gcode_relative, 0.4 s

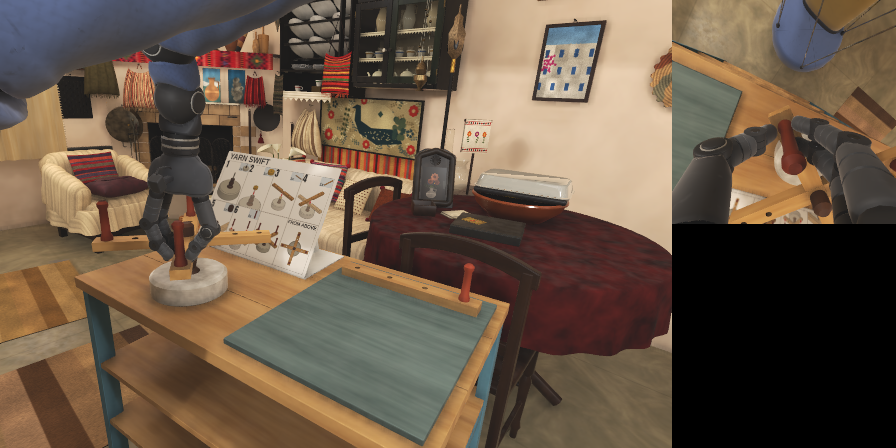R 479 42 166, -3 8 -100, -55 83 8, 18, tips 0 -20 176, 15 19 178, -15 21 178. Base. Camera 188 -628 446, 69 66 -31, 70 -71 5

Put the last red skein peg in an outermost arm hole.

G91 G1 X0.8 Y-0.4 Z3.0 A0.0 B0.0 C0.0 S30.7
M100 (thumb) 0.0 -1.8 0.3
M100 (index) 0.0 1.2 0.2
M100 (middle) 0.0 1.0 0.2
